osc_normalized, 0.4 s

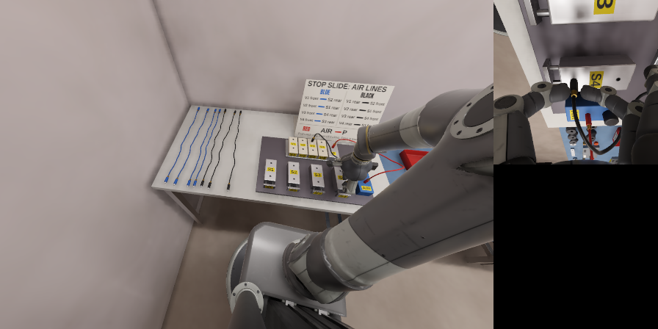R 425 -179 895, 2 -18 -98, 100 -1 3, 14, tips 0 -20 159, 30 105 172, 0 17 161, -30 104 172. Base. Head 13 57. Camera 8 172 1546, 53 12 -84, 22 -98 0

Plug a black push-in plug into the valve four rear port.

[-0.039, 0.051, 0.189, 0.009, 0.088, 0.000, 0.70, 0.000, -0.033, -0.001, 0.000, 0.059, -0.044, 0.000, 0.028, -0.001, 0.000, 0.072, -0.059, 0.000, 0.000, 0.000, 0.000, 0.000]
